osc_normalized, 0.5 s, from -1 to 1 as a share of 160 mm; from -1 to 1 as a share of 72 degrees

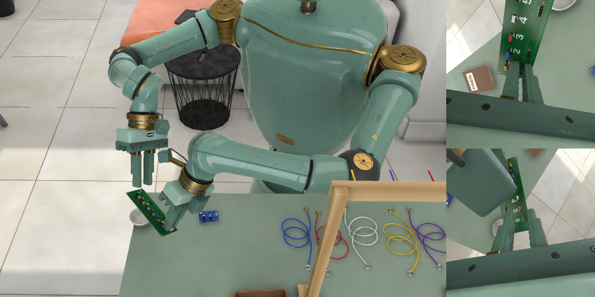R 612 -129 178, 45 26 -85, 89 -14 43, 20. L 631 -39 112, 38 -27 -88, -89 14 -43, 7. Camera 1033 385 851, -61 -43 -67, -57 82 0

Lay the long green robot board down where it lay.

[0.068, 0.067, -0.172, 0.001, 0.007, 0.007, 0.63, 0.000, 0.000, 0.000, 0.000, 0.000, 0.000, 1.00]
